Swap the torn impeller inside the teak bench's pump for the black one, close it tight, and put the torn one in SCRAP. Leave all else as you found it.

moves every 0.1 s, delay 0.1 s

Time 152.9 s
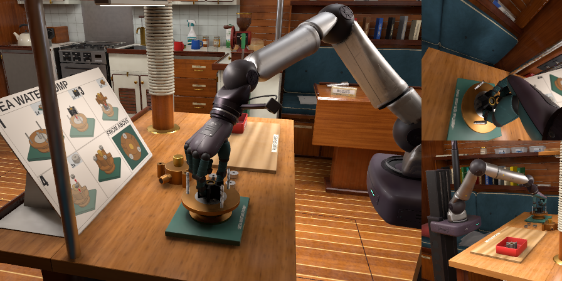C521 R500588415500600500434500425022t515521624i515573626m507544572r490540563l479540556e581511493

R501488500l500500502
R501479501
R501470501m500500501r500501501e506496502
R501467501l500499501
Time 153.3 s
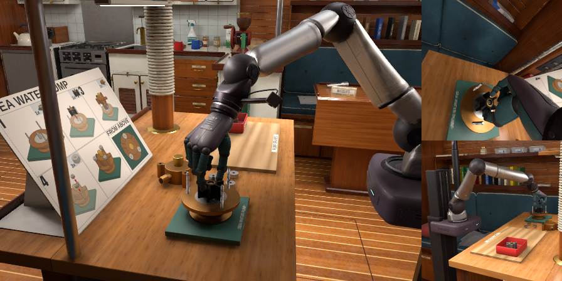C521 R500583415500600500434500425022t515521624i515573626m506544574r490540565l478540558e583510493

R501468501
R501474501
R502484500l501500501
hold
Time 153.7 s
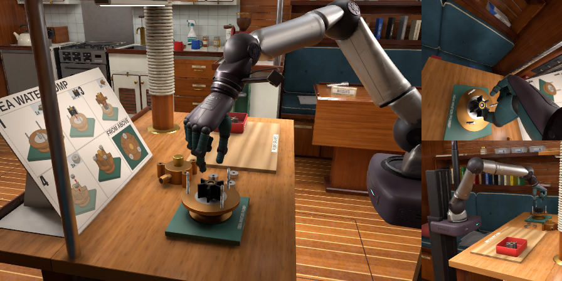C521 R500573415500600500434500425022t515521624i515573626m506543574r490540566l479539559e585508492

R501498501
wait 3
Rt500494501i500507501
Rt499483502i499519501
Rt500473500i500527499
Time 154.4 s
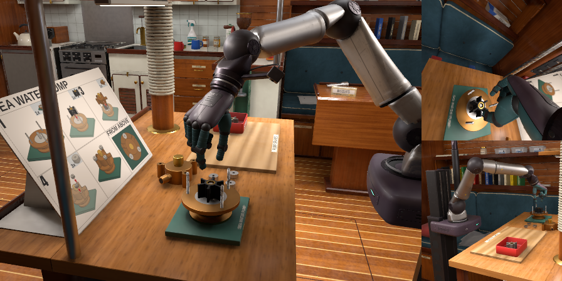C521 R500573415500600500434500425028t515517625i515578626m506544574r490541566l479539560e585508492

Rt500474497i500523497
Ri501513497
hold
hold
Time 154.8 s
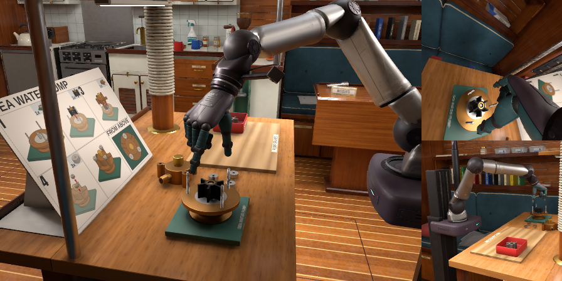C521 R500573415500600500434500425070t515489623i515605624m506544574r490541566l479539560e585508492

hold
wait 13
R498493508500505501500t500502501i500498501
R494488515500510501500t500505501i500496501
R491487524500515501500t500507502i500498501
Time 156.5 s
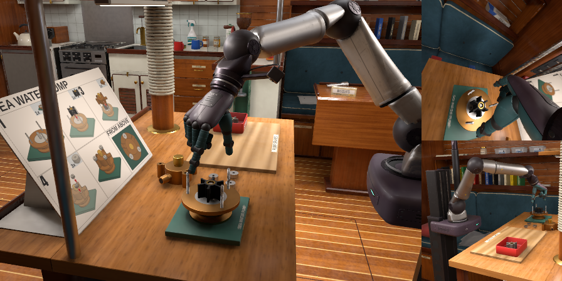C521 R500572417500600500432500426070t515489623i515604624m506544574r490541566l479539560e586507492

R489490529500516500500t501512502i500494502m500500498r500500498l500500498
R487494532500517500500t500503501i499496501m501500500r499500500l499500500
R486497533500517500500t500504501i500492502m500500499r500500499l500500499
R486498532500517500500t500500499i500499499m500500501r500500501l500500501
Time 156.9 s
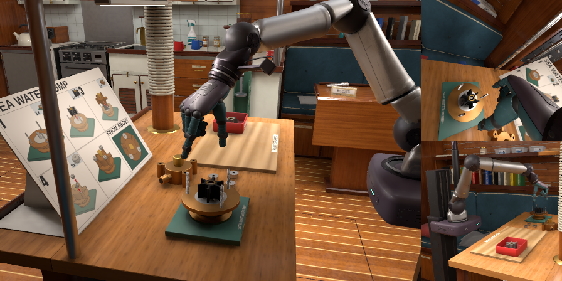C521 R495569426500600500420500441058t515497625i515597626m507544573r490540565l478539559e591504491

R487498532500517500500i500502499
R486499533500518500500t500500499i500504498
R486499533500518501500t500503499i500498498
R486499533500517501500t500504500i500497498
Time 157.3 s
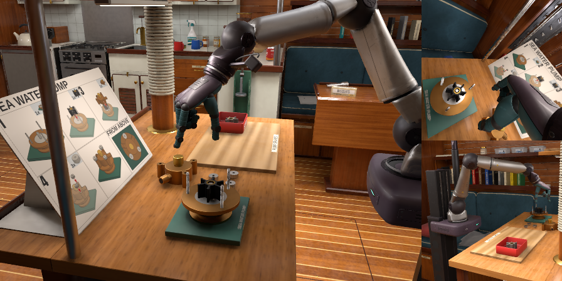C521 R490569439500600500408500461054t515500624i515593627m506544574r490540566l479539560e593502489

R487499532500517500500t500504499i500501498
R487499532500517500500t500505495i500512499
R487500532500517500500t500506499i500497500
R487504532500517501500t499500500i500494500e497501497
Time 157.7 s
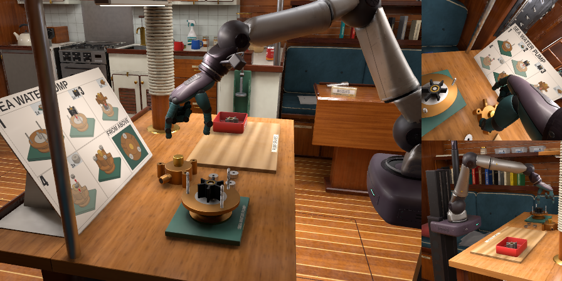C521 R486569448500600500402500478051t515506622i515599626m506544574r490540566l479539560e594501487

R487508531500517501500t500502495i500490494
R489515528501517500500i500491486
R490520524501517500500t500505491i500492486
R493526518500518500500t500505491i500497492
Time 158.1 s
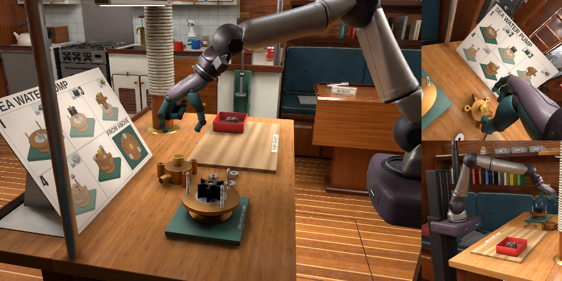C521 R481573459500600500400500498039t515509617i515582616m506544574r490540566l479539560e592501485

R495529513500517500500t500505491i501497494
R498529507500515500500t500504495i500498498
R500525504501511501500t500503500i500498500m500500499r500500499l500500499
R501517502t500503498i500498499m500500501r500499500l501500500
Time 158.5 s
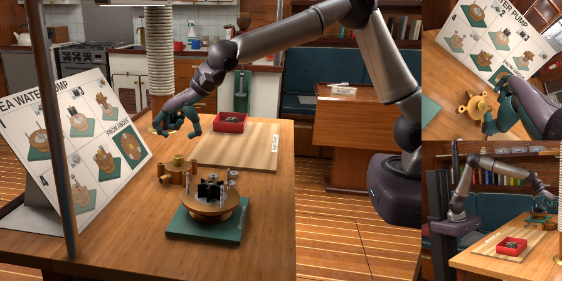C521 R479583463500600500402500518031t516515608i516578609m506544574r490540566l479539560e588502481

Rt500502499m500500499r500500499
R501501501500501500500t500503499i500496499m500500497r500500497l500500498
Rt500500499i500500499m500500501r500500501l500500501
Rm500500502l500500501
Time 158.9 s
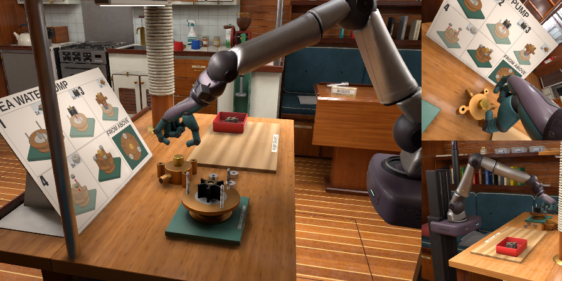C521 R479586463500600500402500522026t516518607i516575608m506544572r490540564l479539558e588502479

Ri500501500m500500502r500500502
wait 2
R501508501
R501517500
R501524500
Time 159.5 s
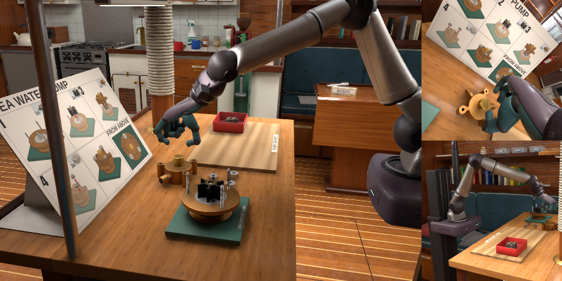C521 R479587463500600500402500522027t516518606i516576608m506544574r490540566l479539560e587503479

R501524500
R502521500
R502517501
R501510501
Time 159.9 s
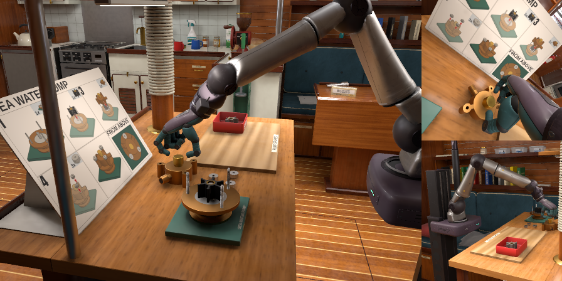C521 R479596463500600500402500522027t516518606i516576608m506544574r490540566l479539560e584504478

R501504501
hold
hold
hold
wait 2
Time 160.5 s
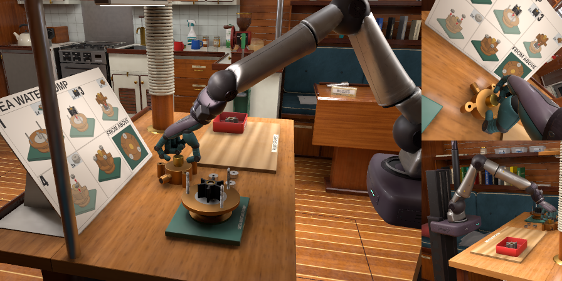C521 R479597463500600500402500522027t516518606i516576608m506544574r490540566l479539560e584505478

Rt501505500i501495500
hold
Ri501495500
Ri500495500
Rt500501500i500495500
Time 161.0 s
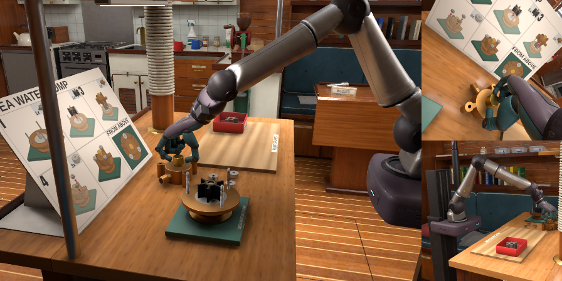C521 R479597463500600500402500522019t517523606i517569608m506544574r490540566l479539560e584505478

Rt500498500i500495500
Rt500496500i501495500
Rt500503499i500497498m500500499l500500499
Rt501515496i502488493m500500497r500500498l500500498
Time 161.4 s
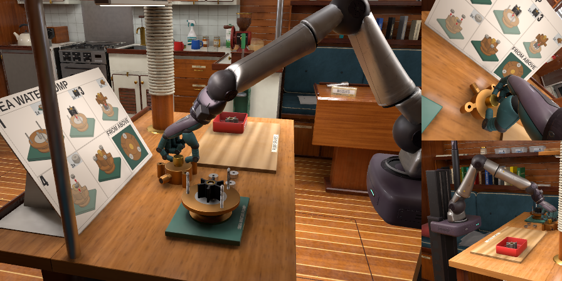C521 R479597463500600500402500522016t517523606i517566608m506544574r490540566l479539559e584505478

Rt503526490i505479486m500500497r500500497l500500497
Rt504529486i506474481m500500497r500500497l501500497
Rm500500497r500500497
Rt504530484i507471480m500500497r500500497l501501498
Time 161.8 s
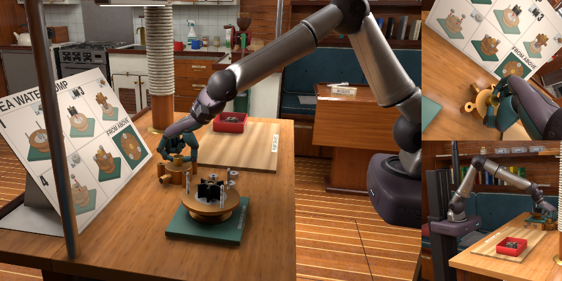C521 R479597463500600500402500522012t517528606i518566608m506544570r490540563l479539556e584505478

Rt504529483i507470478m500500497r500500497l500500498
Rm500500497r500500497l500500498
Rm500500497r500500497l500500498
hold
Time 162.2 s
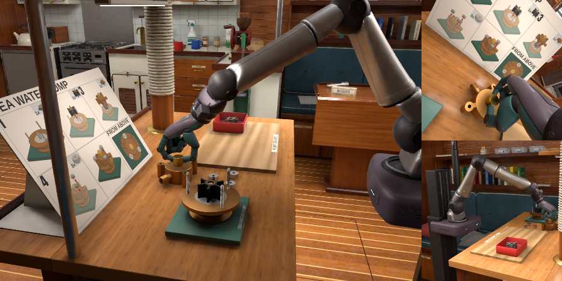C521 R479597463500600500402500522011t517529606i517566608m506544565r491540558l479540553e584505478

Rm500500497r499501498l500501498
R500494501
R500483501e505497506
R501468500m500501499r500502499l500501499
R501451499t504530480i508468475
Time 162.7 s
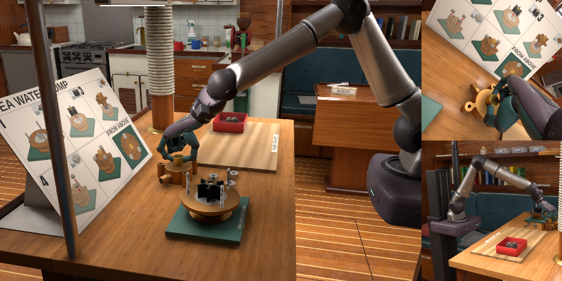C521 R479596463501600500402501522011t517529607i517566609m506544563r490541557l478541552e585504479

R503442497
R504438494
R506442490
R509447484
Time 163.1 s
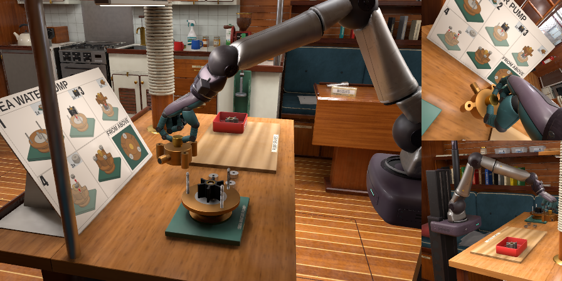C521 R480578462500600500402500522011t517529607i517566609m506545563r490542556l478542551e591500479

R513459476
R516472468
R520484461
R522492456
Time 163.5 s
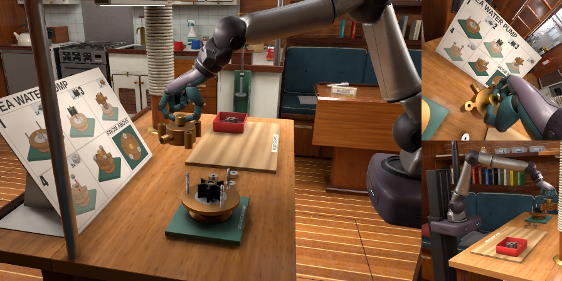C521 R484566453500600500402500522011t517529607i517566609m506545563r490542556l478542551e596497475

R524495454
R524496453e505497487
R524495453
R524496453
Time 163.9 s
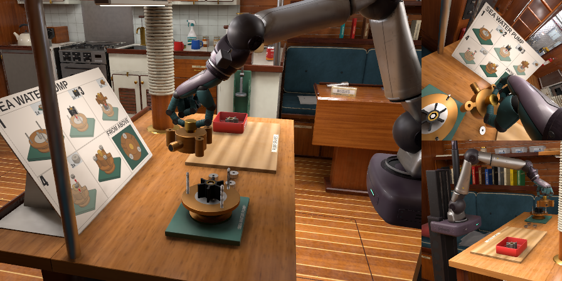C521 R491565437500600500402500522011t517529607i517566609m506545563r490542556l478542551e598495470

R523496455
R521497459
R517499467
R513501476
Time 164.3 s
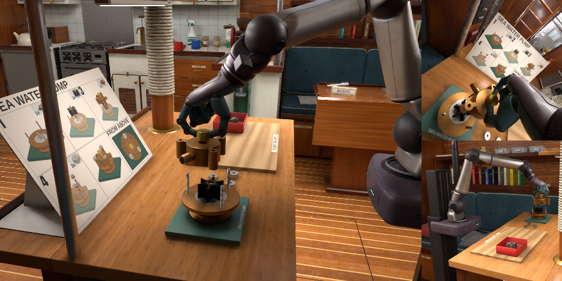C521 R498566421500600500402500522011t517529607i517566609m506545563r490542556l478542551e599495465

R508502486
R505500494
hold
hold
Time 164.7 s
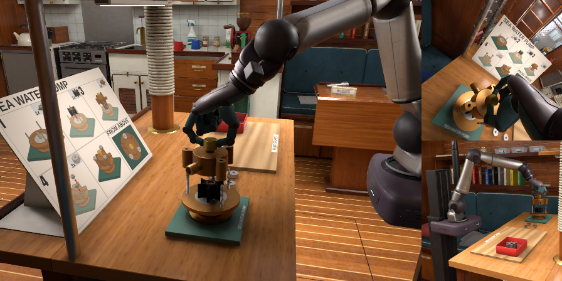C521 R500567416500600500402500522011t517529607i517566609m506545563r490542556l478542551e598495463

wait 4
R502497500499499500500
R502499500
hold
hold
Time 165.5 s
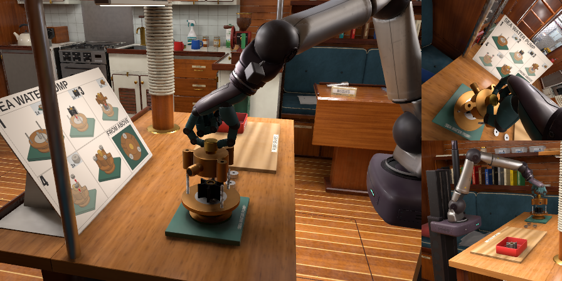C521 R500568415500600500402500521011t517529607i517566609m506545563r490542556l478542551e598495464

hold
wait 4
R502496501500499501500
R502497501
R502499501500499500500
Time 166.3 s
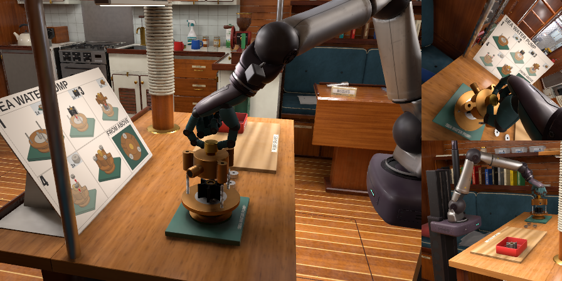C521 R500568415500600500402500520011t517529607i517566609m506545563r490542556l478542551e599495464

R501501501500499500500
R501502501
R501503501
R501502500
